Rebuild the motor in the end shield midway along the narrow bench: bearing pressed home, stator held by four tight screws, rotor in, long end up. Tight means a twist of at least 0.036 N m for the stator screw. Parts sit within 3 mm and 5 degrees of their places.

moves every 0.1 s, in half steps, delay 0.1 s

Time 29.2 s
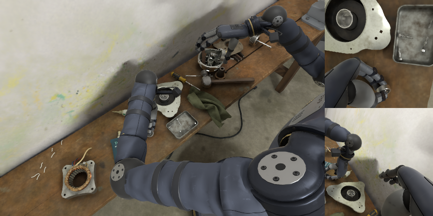C558 R539649397454587481411455509096t515488623i521606624m504606625r487607622l472604602e645664385 L481695344488569428494427432005t516464625i524443626m506444625r490457556l478458551e477638284

L500500500
Lt501487496i498508497m500505498
Lt501490497i499506498m500504499
Lt500497499i500502499m500501499
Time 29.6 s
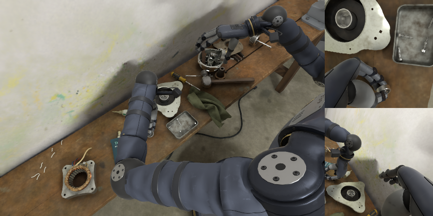C558 R539649397454587481411455509096t515488623i521606624m504606625r487607622l472604602e645664385 L481695344488569428494427431005t516464625i524444626m506444625r490457556l478458551e477638284

Lt500501500i500499500m500499500
Lt500502500i500497500m500498500
Lt500503500i500496500m500496500
Lt500503500i500495500m500495500
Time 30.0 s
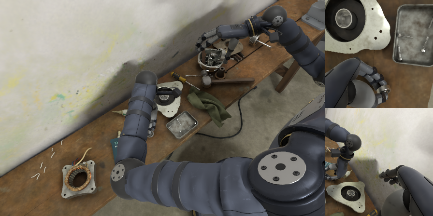C558 R539649397454587481411455509096t515488623i521606624m504606625r487607622l472604602e645664385 L481695344488569428494427431010t516467625i524441626m506443624r490457556l478458551e477638284

Lt500503500m500492501r500502503l501501504
Lt500502499m500491501r500504505l500501503
Lt499500499i499500500m500490502r500501505l501502506
Lm500489502r500501503l500501503
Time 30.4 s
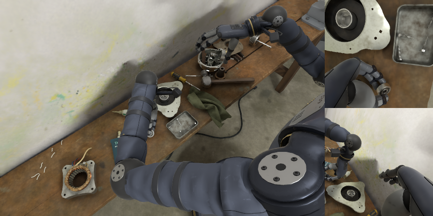C558 R539649397454587481411455509096t515488623i521606624m504606625r487607622l472604602e645664385 L481694344487569428494428431015t516469625i524437626m506441623r490460560l478460554e477638284

Lm500489503r500500502l500500503
L501504502m500488503r500500502l500500502
L501502506m500488504r500500502
L502502510m500487504r500500502l501500502
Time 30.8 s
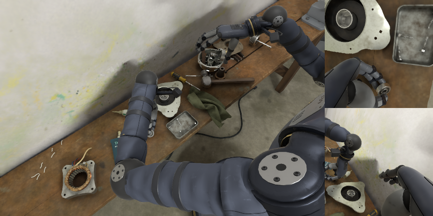C558 R539649396454587481411455509096t515488623i521606624m504606625r487607622l472604602e645664385 L481694344487569429494428431015t515469624i524438626m506439623r490459563l478460558e477638284

L502502514r500500502
L503502516m501488504r500500502l501500501
L502502514m501488504r500500502
L504502514
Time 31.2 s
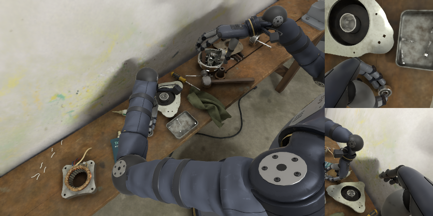C558 R539649397454587481411455509096t515488623i521606624m504606625r487607622l472604602e645664385 L482694347488569429494428431017t515469624i524438626m506436626r490460565l479460559e477637287

L504502514
L502502514
L502500514m501490502
hold
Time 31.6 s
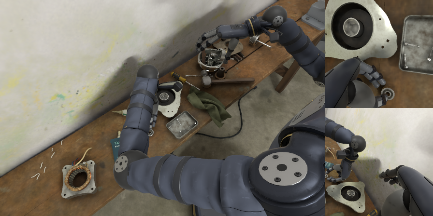C558 R539649397454587481411455509096t515488623i521606624m504606625r487607622l472604602e645664385 L482693350488569429494428431018t515469624i524438626m506434627r490460566l479460559e478637290

Lm501492501
Lm501494501
hold
L502502499t500505500i500495499m500490500
L500490496508500499500t500513500i500487499m500480499
L498478490518500497500t500513500i500487500m500478499e482490458
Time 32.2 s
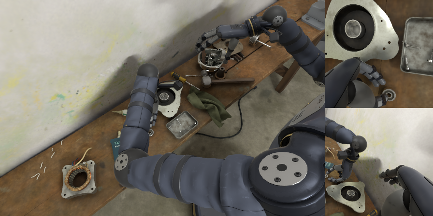C558 R539649397454587481411455509096t515488623i521606624m504606625r487607622l472604602e645664385 L482693350487569429494428431023t515471624i523436625m507431626r490460566l479460559e478637288

L496480486528500494500m500482498
L496488486532500493500m500499499
L497494484534498494500i500499500m500510500
L498496486534498494500m500512501
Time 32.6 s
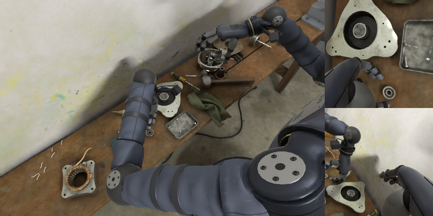C558 R539649397454587481411455509096t515488623i521606624m504606625r487607622l472604602e645664385 L482690348490583445492444417049t515482624i524424626m507413625r490460566l479460559e475636274

L496498486534498494500
L496500485534500494500m500504500
L497500484534500494500
L497500484534498494500
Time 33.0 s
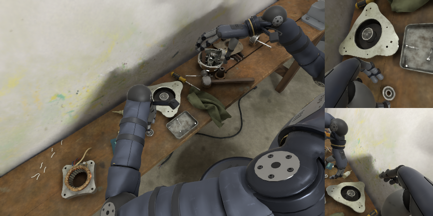C558 R539649397454587481411455509096t515488623i521606624m504606625r487607622l472604602e645664385 L481690346494595468491468406044t515483624i524424626m507423625r490460566l479460559e475636257

L496500486534498494500
L496502486534500494500
L497502484534500494500
L498502486533498495500
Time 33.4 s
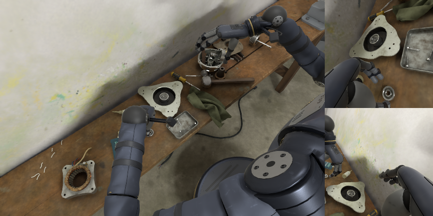C558 R539649397454587481411455509096t515488623i521606624m504606625r487607622l472604602e645664385 L481690344499600493491493401044t515483624i524424626m507424625r490460566l479460559e477633242

L497500493521498498500
L499500498
hold
hold
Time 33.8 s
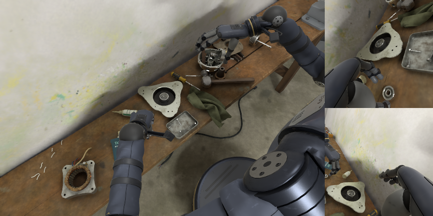C558 R539649397454587481411455509096t515488623i521606624m504606625r487607622l472604602e645664385 L481690343500600506492506401044t515483624i524424626m507424625r490460566l479460559e478631238

L500510500
L500520500497500499500
L500524500
L500522500498500501500
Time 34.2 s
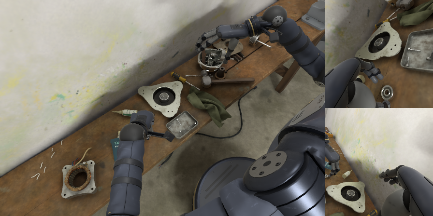C558 R539649397454587481411455509096t515488623i521606624m504606625r487607622l472604602e645664385 L481693343501600505492505400044t515483624i524424626m507424625r490460566l479460559e479633239

L502520499498500501500
L502520499
L500512500
hold
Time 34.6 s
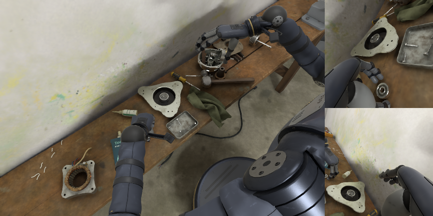C558 R539649397454587481411455509096t515488623i521606624m504606625r487607622l472604602e645664385 L481697343500600504492504400044t515483624i524424626m507424625r490460566l479460559e479634239

hold
L500504500498500501500t500496500i500505500m500504500
L500502500496500500500m500505500
Lt500496500i500505500
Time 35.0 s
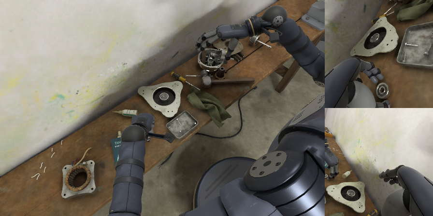C558 R539649397454587481411455509096t515488623i521606624m504606625r487607622l472604602e645664385 L481697343500600502492502400041t515482624i524426626m507426625r490460566l479460559e479635240

Lt500496500i500505500m500505500
Lt500496500i500505500m500505500
Lt500495500i500506500m500505500
Lt500495500i500506500m500505500
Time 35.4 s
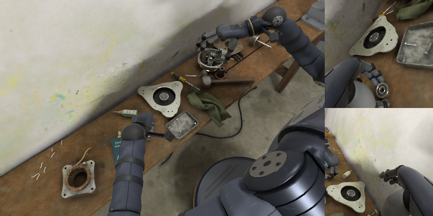C558 R539649397454587481411455509096t515488623i521606624m504606625r487607622l472604602e645664385 L481697343500600501492501400032t515479624i524433626m507432625r490460566l479460559e479635240

Lt500495500i500506500m500505500
Lt500499500i500501500m500505500
Lt500497499i500502499m500501499
Lt501491498i499505498m499502498r500500499l500500499
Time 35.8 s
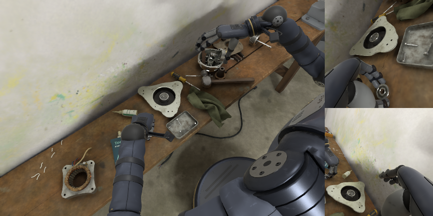C558 R539649397454587481411455509096t515488623i521606624m504606625r487607622l472604602e645664385 L481697343500600501492501400027t515478625i524436626m507436626r490460566l479460559e479635240

Lt501486497i499507498m499504498r500500497l500500497
Lt501483496i499508498m499506498
L500496500r500500497
L500490500m500506498r500500497l501499498
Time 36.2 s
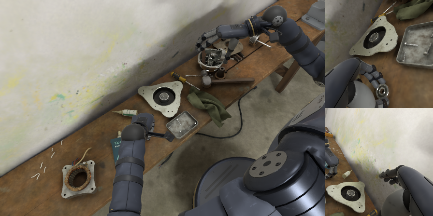C558 R539649397454587481411455509096t515488623i521606624m504606625r487607622l472604602e645664385 L481697343500600501492501400025t515476624i524436626m506436625r490460563l479460557e479634240

L498484501l501499498
L500486500i498509498r500500497l501499498
L500490500r500500497l500500498
hold
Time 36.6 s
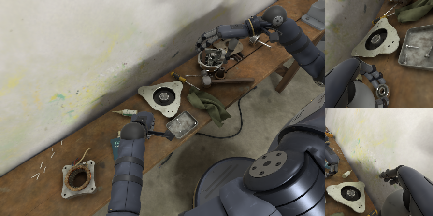C558 R539649397454587481411455509096t515488623i521606624m504606625r487607622l472604602e645664385 L481694343500600501492502400024t514476624i524436626m506436625r490460560l479459554e479633240

Lt502485497i499509497r500499497l500500498
L500500500
L500496500
L501478502r499499499l500499499
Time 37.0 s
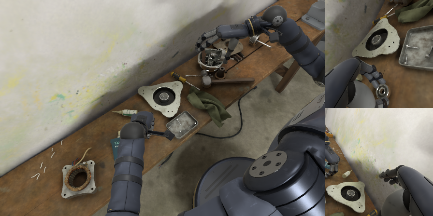C558 R539649397454587481411455509096t515488623i521606624m504606625r487607622l472604602e645664385 L481694343500600502492502400024t515476624i524437626m506436625r490459557l479459552e479633240

L503460507503500501500
L514456538509500505500
L527466569513500505500r500498499
L533476588515500504500
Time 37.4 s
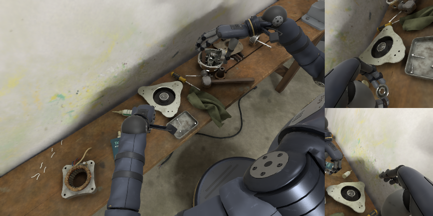C558 R539649396454587481411455509096t515488623i521606624m504606625r487607622l472604602e645664385 L483686351498600507491507401024t515476624i524437626m506436625r490458556l478458551e478635244

L531486589513500505500
L529494583505500502500
L526498576
L524502570495500498500
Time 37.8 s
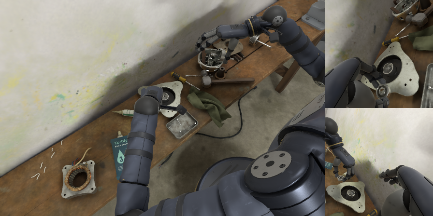C558 R539649397454587481411455509096t515488623i521606624m504606625r487607622l472604602e645664385 L489684369496599512491511401024t515476624i524437626m506436625r490457556l478458551e480644260

L524508566491500495500
L522510560491500495500
L518516551494500496500
L509520531497500497500
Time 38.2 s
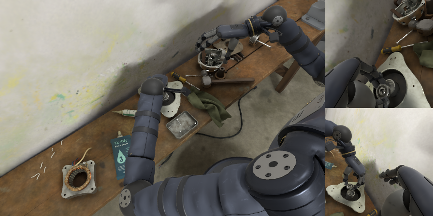C558 R539649397454587481411455509096t515488623i521606624m504606625r487607622l472604602e645664385 L494687382500600506491506401024t515476624i524437626m506436625r490457556l478458551e482647276

L502524510
L500516500
L501506497
hold
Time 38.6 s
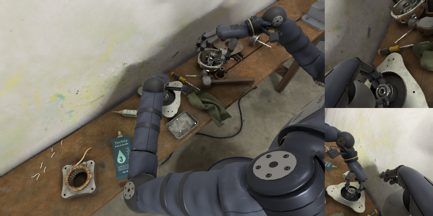C558 R539649397454587481411455509096t515488623i521606624m504606625r487607622l472604602e645664385 L494690383501600505491505400024t515476624i524437626m506436625r490457556l478458551e483648278

hold
L501504502498500501500
L502506504494500501500
L502504504
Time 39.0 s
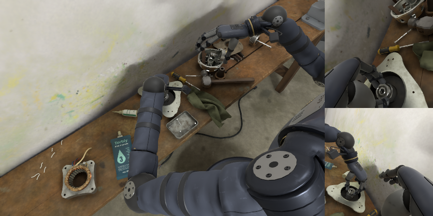C558 R539649397454587481411455509096t515488623i521606624m504606625r487607622l472604602e645664385 L495691383500600503491503400024t515476624i524437626m506436625r490457556l478458551e484648279

hold
hold
L500500500
Lt501489498i499507498m500504499
Lt500496499i499502499m500501499
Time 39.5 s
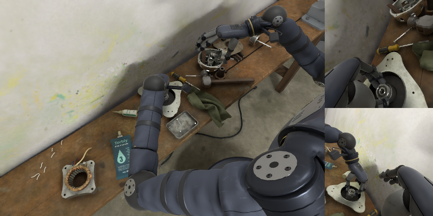C558 R539649397454587481411455509096t515488623i521606624m504606625r487607622l472604602e645664385 L495691384500600502491502400025t515476624i524437626m506436625r490457556l478458551e484648279

Lt500501500i500499500m500499500
Lt500502500i500498500m500498500
Lt500503500i500497500m500497500
Lt500504500i500496500m500496500
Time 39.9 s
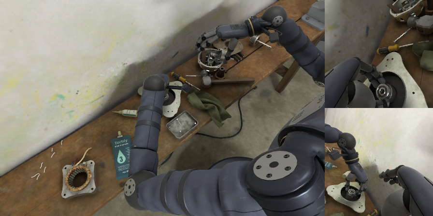C558 R539649397454587481411455509096t515488623i521606624m504606625r487607622l472604602e645664385 L495691384500600502491502400029t514479624i524435626m506434625r490457556l478458551e484648279

Lt500503500i500492500m500494500r500502503l500501501
Lt501499500i500494500r500504505l501502505
Lr500501505l500501504
Lr500501503l500501503
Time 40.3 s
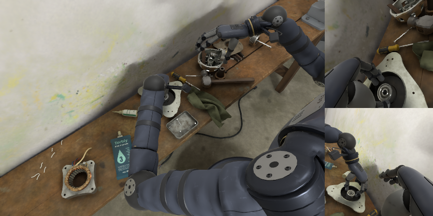C558 R539649397454587481411455509096t515488623i521606624m504606625r487607622l472604602e645664385 L495691384500600502491502400037t515480624i524427626m506428625r490460560l479460555e484648279

Lt500499500m500499500r500500502l500500502
Lr500500502
Lr500500502l501500502
Lr500500502
Lr500500502l500500502
Lt500496500i500505500m500504500r500500503l500501502
L499498498498500501500t500495500i500506500m500505500
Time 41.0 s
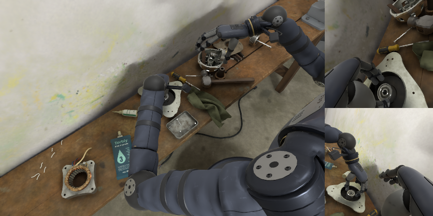C558 R539649397454587481411455509096t515488623i521606624m504606625r487607622l472604602e645664385 L495691384500600502491502400036t515479624i524427626m506428625r490459564l478460558e484648279

L498496496496500500500t500495500i500506500
L499494498496500500500t500496500i500507500m500505500
L499496498t500496500i500506500m500505500
L500496500t500496500i500507500m500505500
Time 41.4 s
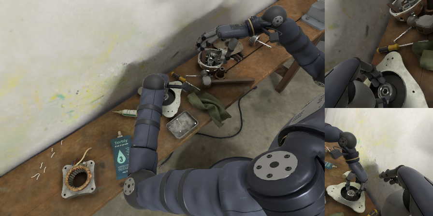C558 R539649397454587481411455509096t515488623i521606624m504606625r487607622l472604602e645664385 L494690383500600500491500400023t515473624i524436626m506434625r490460566l478461560e483647280

Lt500496500i500507499m500505500
Lt500496500i500507499m500505500
Lt500496500i500506500m500505500
Lt500495500i499504500m500505500
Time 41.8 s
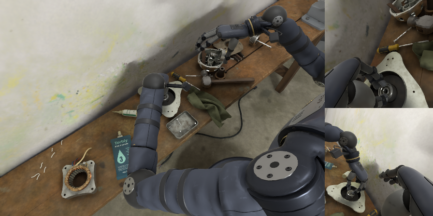C558 R539649397454587481411455509096t515488623i521606624m504606625r487607622l472604602e645664385 L494690383500600500491500400011t515468624i524444625m506440625r490460566l478461560e483647280

Lt500495500i499505500m500505500
L500502500t500495500m500505500
L500504500t500495500m500505500
L500508500t500495500i500501500m500504500
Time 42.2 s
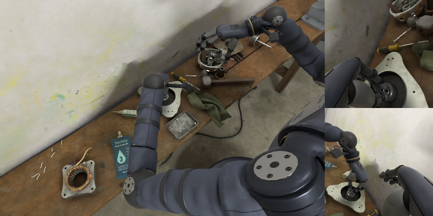C558 R539649397454587481411455509096t515488623i521606624m504606625r487607622l472604602e645664385 L494690383500600500491500400000t516463624i523449625m506446625r490460566l478461560e483647280

L500510500t499495500
L500510500t500495498i500503499m500502499r500500499
L501510497t501483493i498509496m499508495r500500498l501499498
L499514498t503472486i496514493m499513492r500500497l501500497
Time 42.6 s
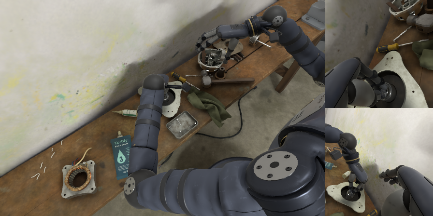C558 R539649397454587481411455509096t515488623i521606624m504606625r487607622l472604602e645664385 L494691383500600500491500400000t515460625i524450625m506449625r490460566l478461560e484648280

L500516500t505463479i494517491m498517489r500500497l501500497
Lm499515491r500500497l501500497
Lt506467481i495515492r500500497
L502514499r500500497l500500498
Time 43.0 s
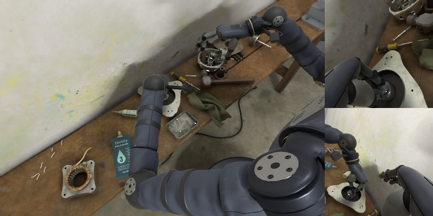C558 R539649396454587481411455509096t515488623i521606624m504606625r487607622l472604602e645664385 L494692383500600501492501400000t515455623i524453624m506453623r490460562l479461556e484648280

Lr500500497l500500498
L502512499t505470482m499513492l500500498
L502498499r500499497l500499498e493494499
L501480497501500502500t505469481
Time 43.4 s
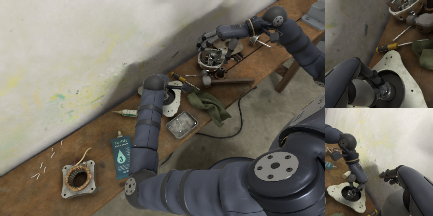C558 R539649396454587481411455509096t515488623i521606624m504606625r487607622l472604602e645664385 L494692383500600500491500400000t514455623i523452624m505453623r490460559l479461553e483647280

L495458489509500505500t506468481i495516492l500499499
L492444475517500508500m499514492r499499499l500499499
L491450469519500509500l500499499
L491462473519500509500t505472484i495513493m499512493r500499499l500499499
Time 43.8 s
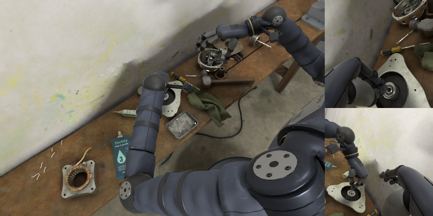C558 R539649397454587481411455509096t515488623i521606624m504606625r487607622l472604602e645664385 L493683380496600508491508401000t515454623i524453624m506453623r490459557l478459552e480645273

L496482485t504475487i495511494m499510494r500499499
L498494496505500502500t503476488i496511495r500499500l500500501
Lt504474486i496513493
Lt504473485i495514493m499511493
